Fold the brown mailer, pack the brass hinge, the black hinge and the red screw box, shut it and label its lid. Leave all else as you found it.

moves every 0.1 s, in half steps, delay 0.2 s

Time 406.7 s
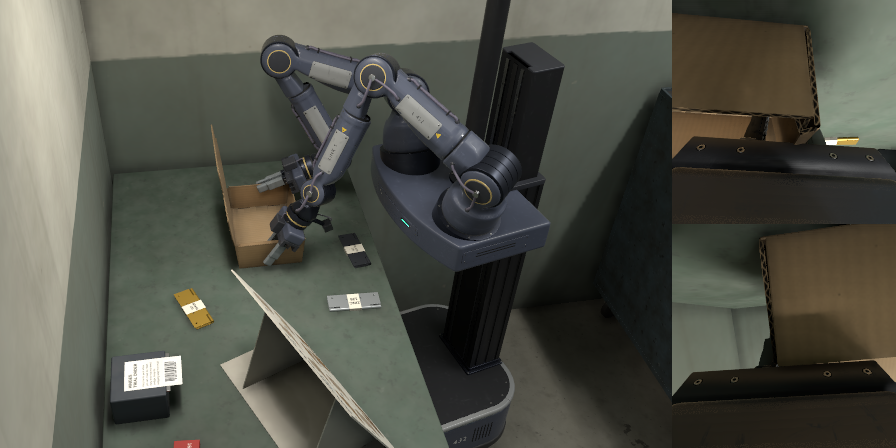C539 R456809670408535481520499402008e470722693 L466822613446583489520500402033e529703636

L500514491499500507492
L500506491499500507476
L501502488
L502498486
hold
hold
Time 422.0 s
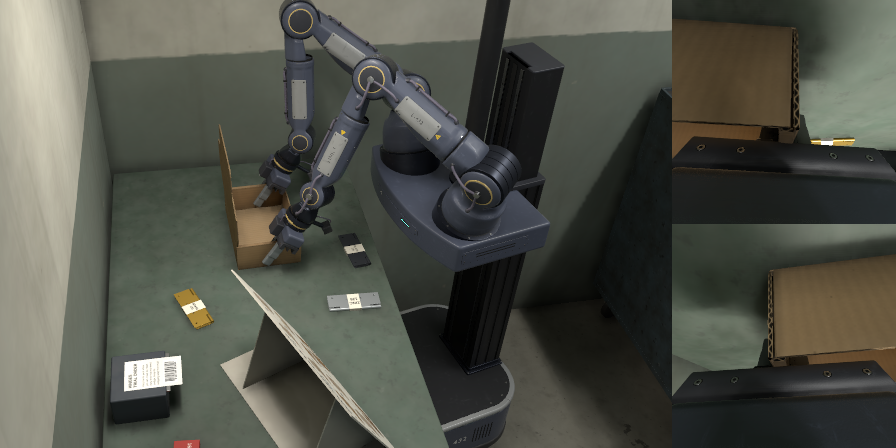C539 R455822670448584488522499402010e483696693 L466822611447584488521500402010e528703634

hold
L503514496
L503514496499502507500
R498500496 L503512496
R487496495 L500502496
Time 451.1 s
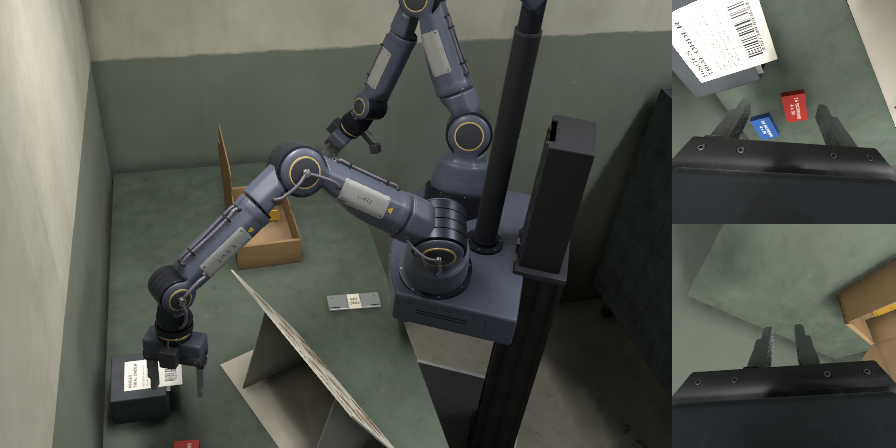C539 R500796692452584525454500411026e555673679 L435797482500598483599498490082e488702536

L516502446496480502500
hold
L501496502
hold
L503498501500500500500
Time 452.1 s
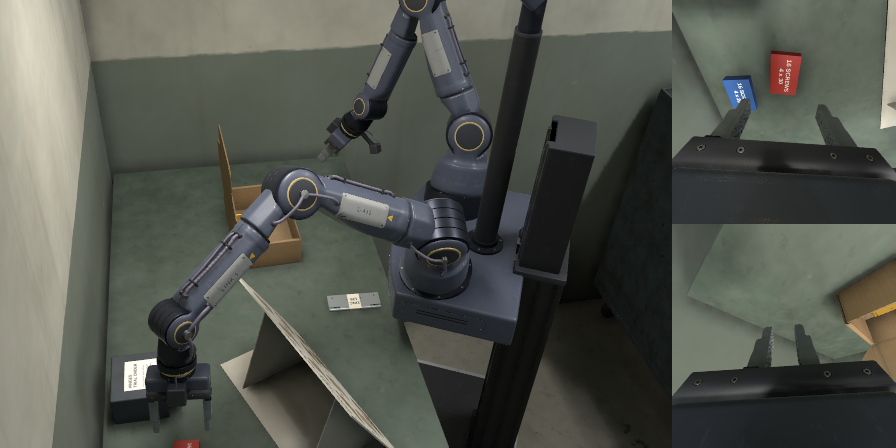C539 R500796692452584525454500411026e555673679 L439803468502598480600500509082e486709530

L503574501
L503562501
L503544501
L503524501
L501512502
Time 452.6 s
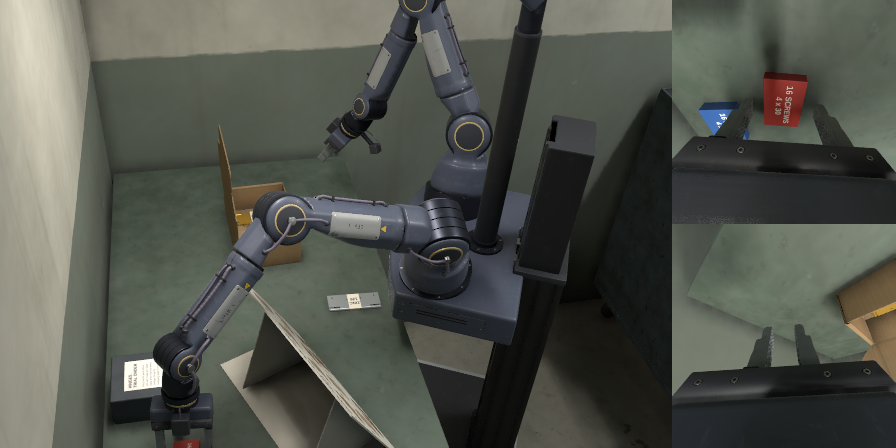C539 R500796692452584525454500411026e555673679 L439823467502598480600500509076e482721527

hold
L503498501
hold
hold
hold
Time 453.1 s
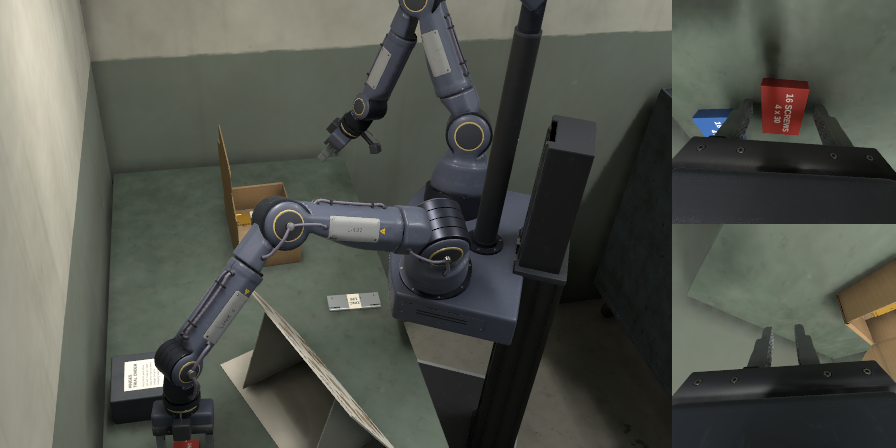C539 R500796692452584525454500411026e555673679 L439824467502598480600500509076e482722527

hold
L502496504
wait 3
L503498501500498500492
hold
hold
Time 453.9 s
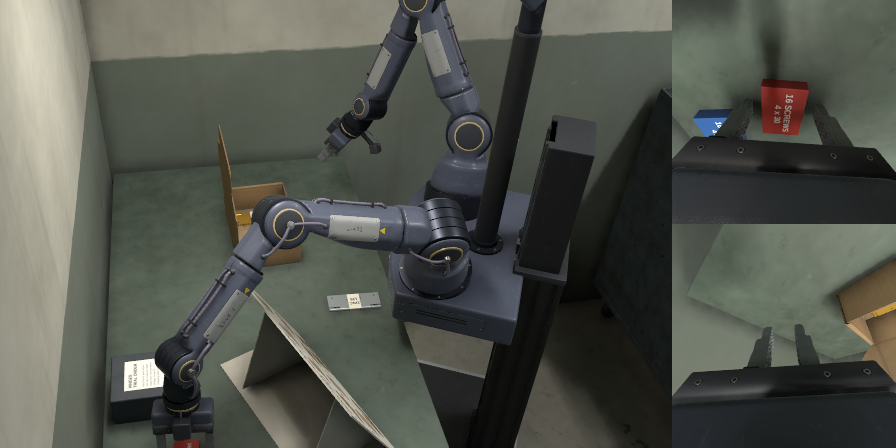C539 R500796692452584525454500411026e555673679 L439824468502598480600500510076e482722527

hold
L503498501500500500492
hold
L503498501500500500492
hold
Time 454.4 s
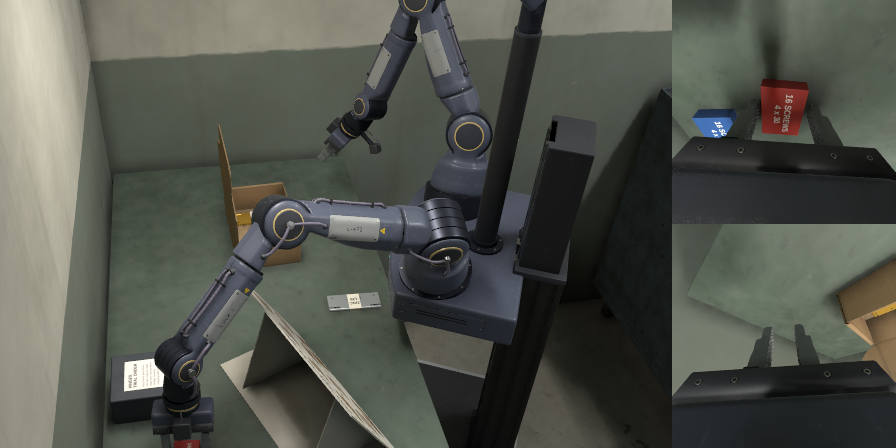C539 R500796692452584525454500411026e555673679 L439824468502598480599500510060e482722527

L500498500498500501492
hold
hold
L503498501
L503490501500500500492
L503478501
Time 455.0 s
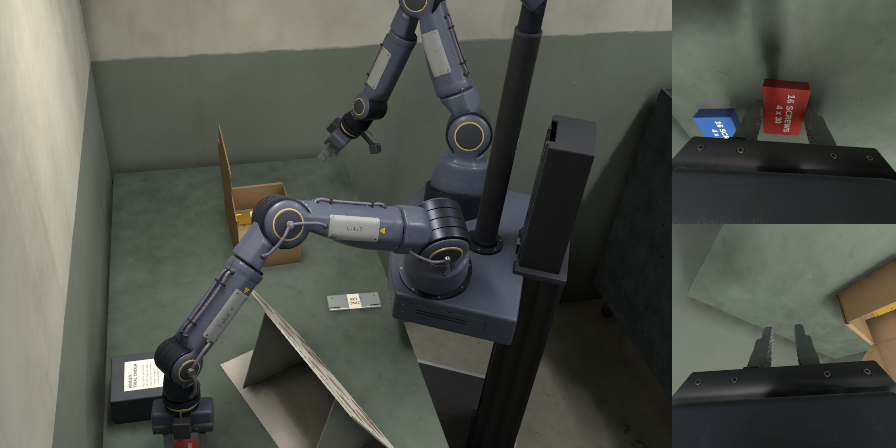C539 R500796692452584525454500411026e555673679 L439824468502598479599500510049e482722527

L503450501
L503416501e511452514
L502398508e515442522
L499394521e519440526
L492402539
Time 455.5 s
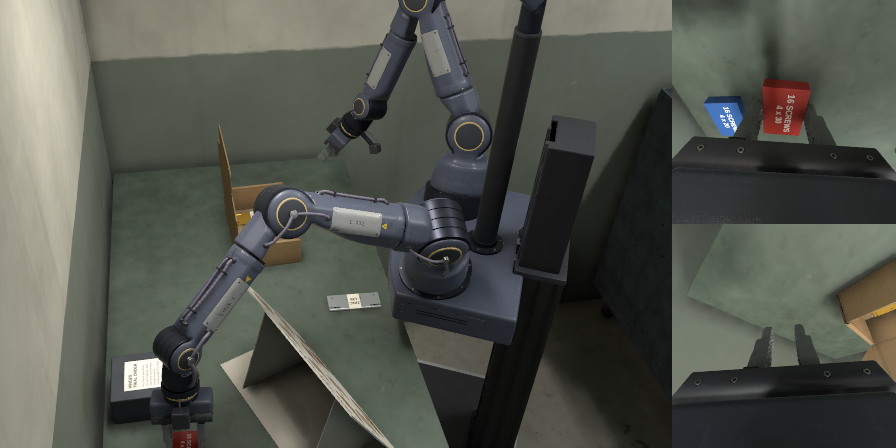C539 R500796692452584525454500411026e555673679 L439811468502598479599500510049e484712530

L487418562
L485438578500504500500
L480452592500512500500
L479464599500518500500
L478470602500522500500
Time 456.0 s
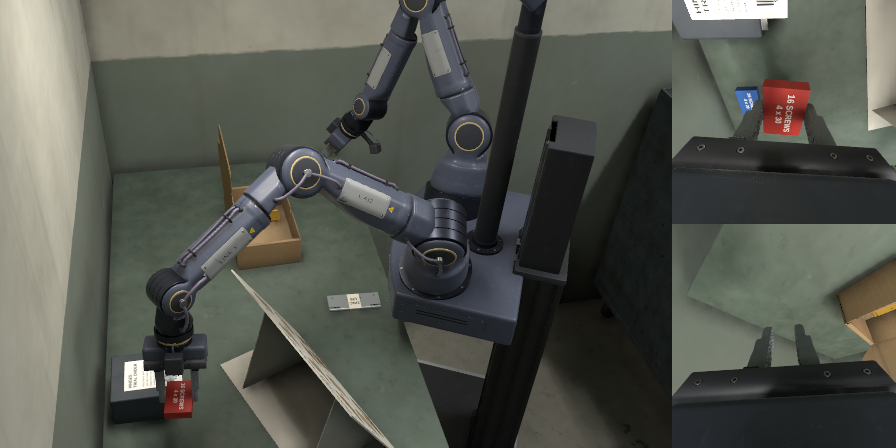C539 R500796692452584525454500411026e555673678 L435789483501598479600501508049e490698543

L480472601502522499500
L480470601502522499500
L478470602500522500500
L477472600500522500500
L478472602500522500500
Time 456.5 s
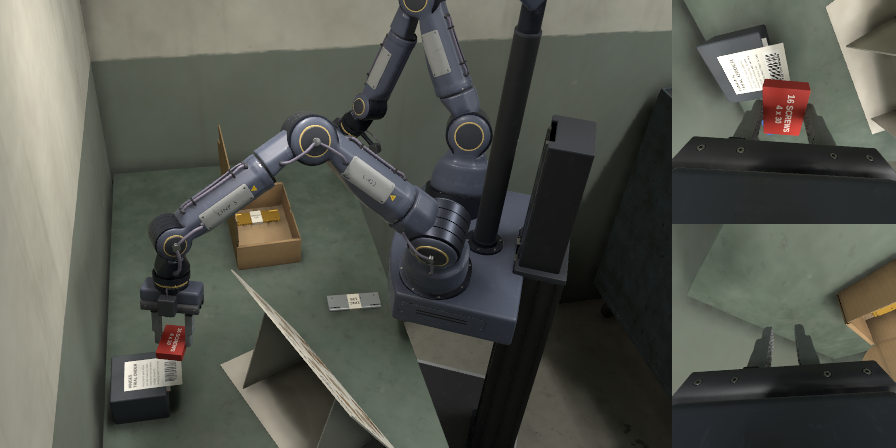C539 R500796692452584525454500411026e555673678 L429781511497598480599500487049e495691557

L478470602500522500500e512496548
L481472598500522500500e508500545
L481472598500522500500
L490472600500522500500
L507472601500522500500
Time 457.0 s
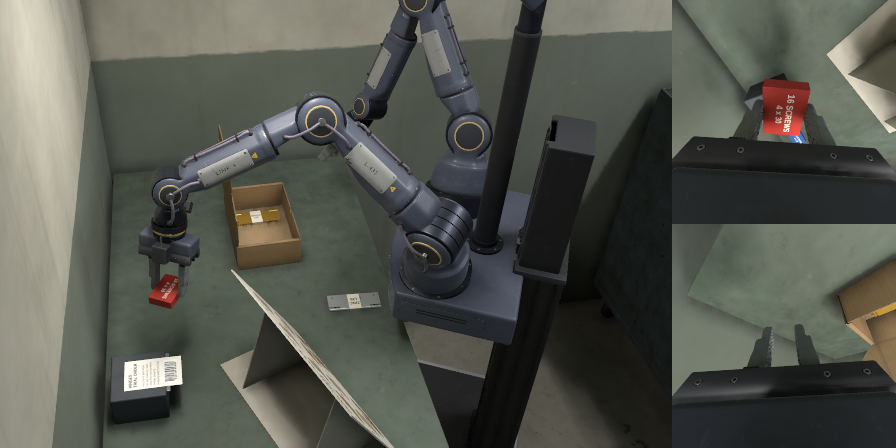C539 R500796692452584525453500411026e555673679 L422774538493598480594500467049e499689569

L534478590502522499500
L566484568502522499500
L588490549500522500500
L599494535500522500500
L602498527500522500500
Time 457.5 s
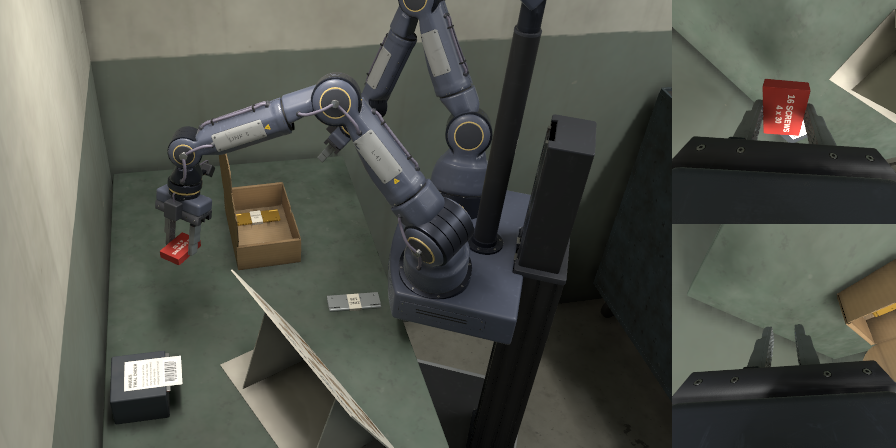C539 R500796692452584525454500411026e555673679 L431768562489598482585500447049e513679576

L604500523500522500500
L604498523499522498500
L604498523501520497500e576466483
L601504534502520499500
L591510547500522500500
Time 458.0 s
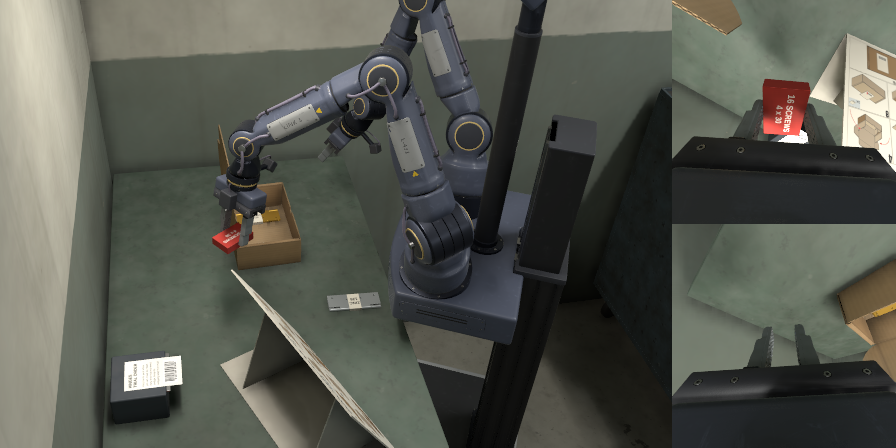C539 R500796692452584525454500411026e555673679 L456768569485598485573500432049e530668573

L568518563499522498500
L537528582499522498500
L509536593500522500500
L489540596500522500500
L479540595502522499500
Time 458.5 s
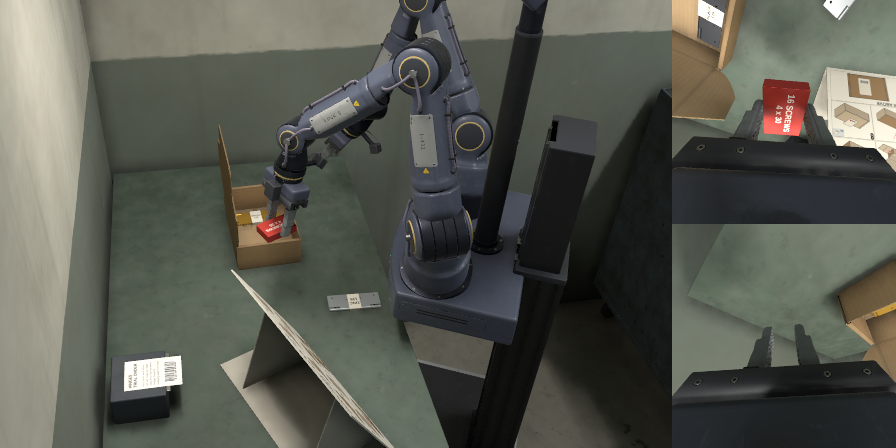C539 R500796692452584525454500411026e555673678 L476773587483598488556500417049e543666578

L475540596502524499500
L474538593503522501500
L475540596503522501500
L475540596501522502500
L474538593501522502500
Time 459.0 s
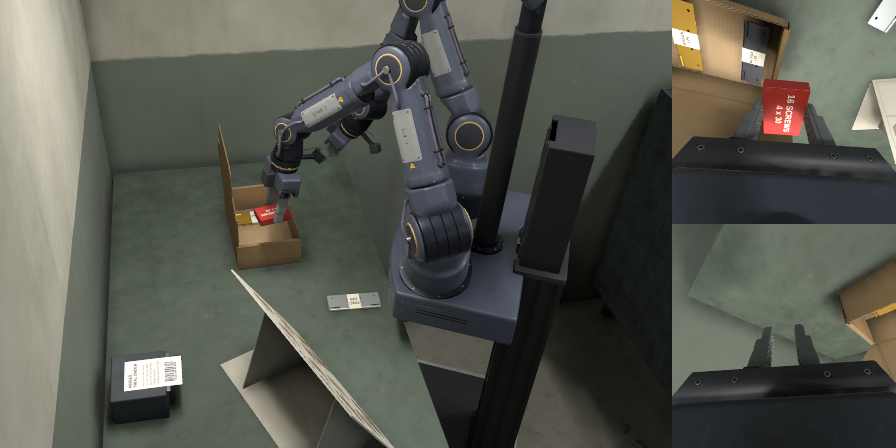C539 R500796692452584525454500411026e555673679 L470785613481598492537500407049e534677594

L474540594502518499500
L475538592
L480528569
L491512533501500502500
hold
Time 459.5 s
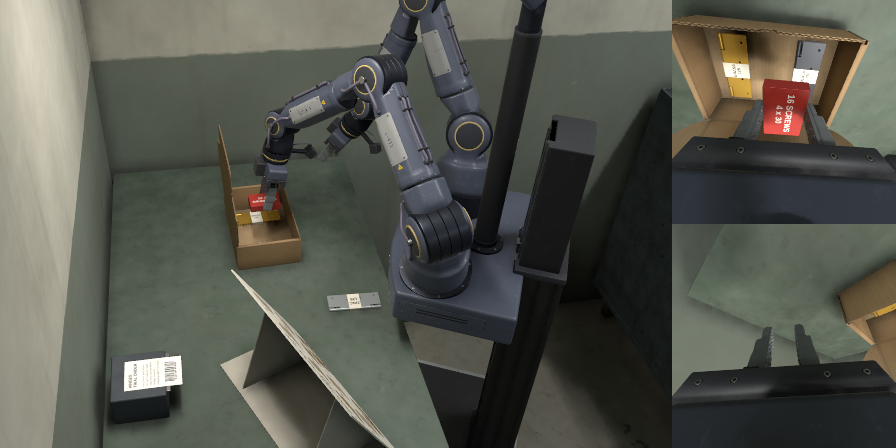C539 R500796692452584525454500411026e555673679 L463796639481598495524499403049e526692607

hold
hold
hold
hold
L499500494
hold
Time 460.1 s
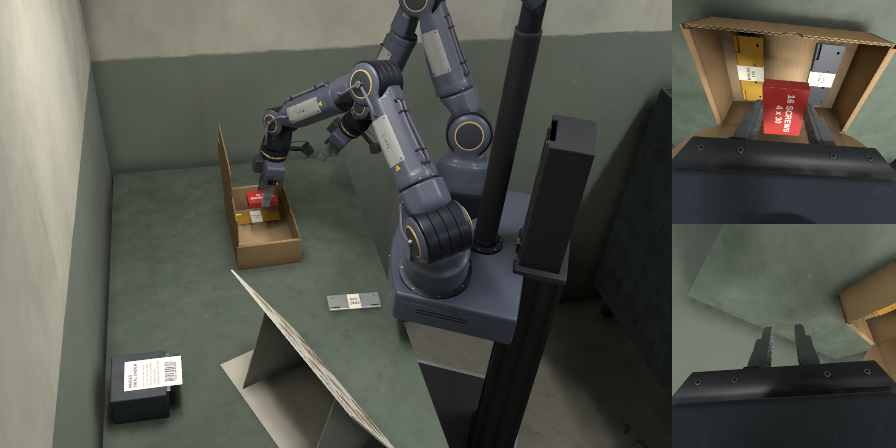C539 R500796692452584525454500411026e555673679 L463797641480598495524500403049e526692608

hold
hold
L496522495
L490548494
L491560495
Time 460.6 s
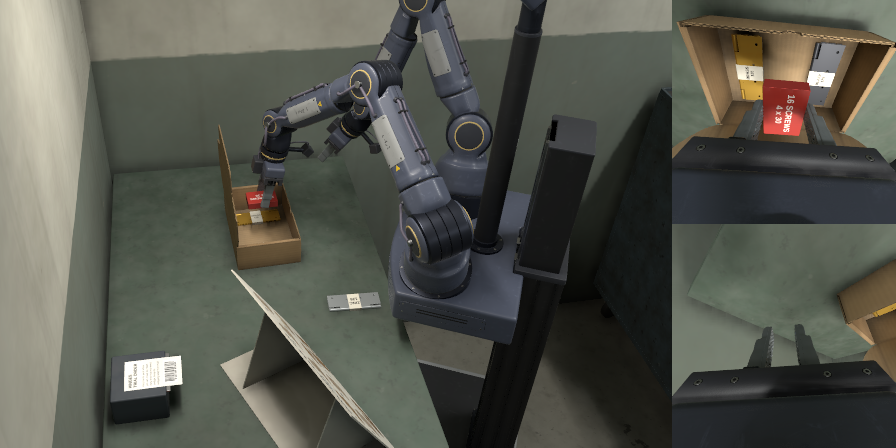C539 R500796692452584525454500411026e555673679 L462797641480598495524500403049e525694608

L496562497
L501562497501502502500
L501558497
L501550497
L501542497
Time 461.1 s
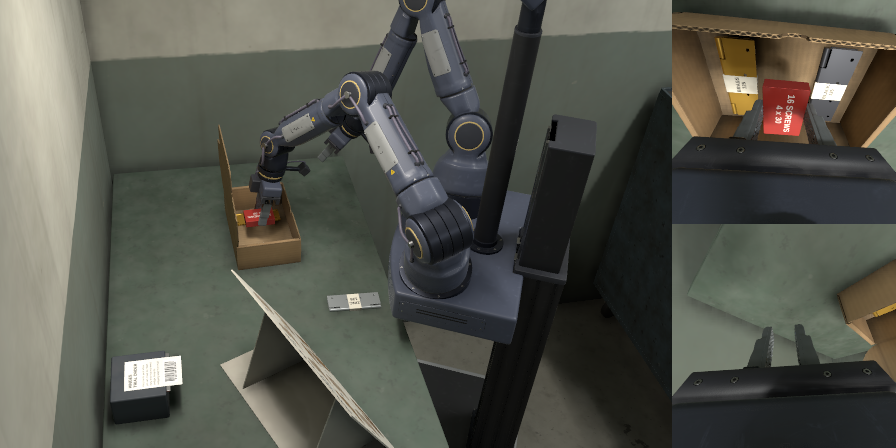C539 R500796692452584525454500411026e555673679 L461814640480598495523500403049e520704613

L502528499
L502514499502500499510
L501504497
L501500497
hold
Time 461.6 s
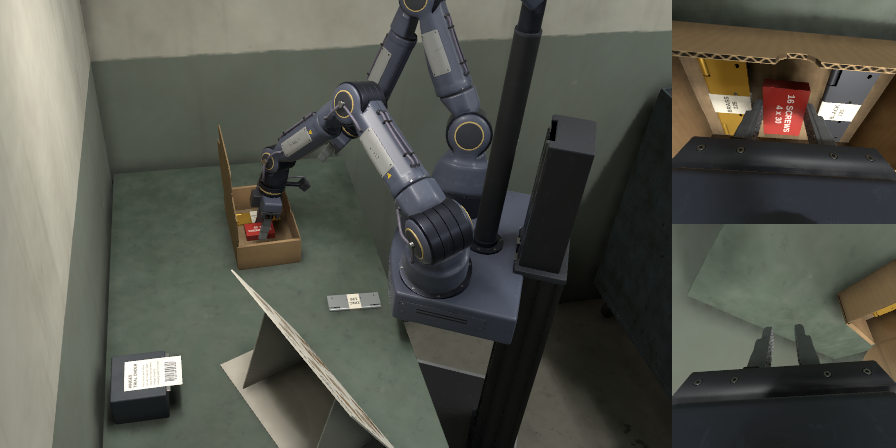C539 R500796692452584525454500411026e555673679 L461823640480598496523500403049e518709614

hold
hold
hold
hold
L501480497
L501458497
